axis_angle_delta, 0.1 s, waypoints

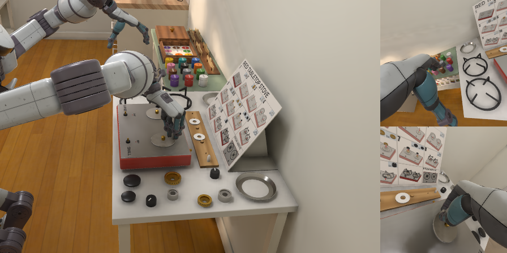R 777 -82 90, 6 -6 -100, 64 -76 8, 0, tips 21 46 152, 24 71 155, 9 56 79. L 642 415 244, 1 0 -100, -94 -34 -1, 119, tips 22 29 142, 30 -145 144, 6 -145 145. Base. Camera 576 -1195 843, 19 82 -53, 98 -18 8

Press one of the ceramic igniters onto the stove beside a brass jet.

right position: 0.0 0.0 -1.0; rotation: 0.05 0.79 -0.61 0.3; thumb: 0.5 2.6 -1.0; index: 0.5 -2.8 -1.2; middle: 0.0 0.0 0.0
left position: 0.1 0.0 -0.1; rotation: -0.91 -0.41 -0.08 0.2; thumb: 0.0 0.1 0.0; index: 0.0 0.0 -0.1; middle: 0.0 0.0 0.0
base: 0.0 0.0 0.0
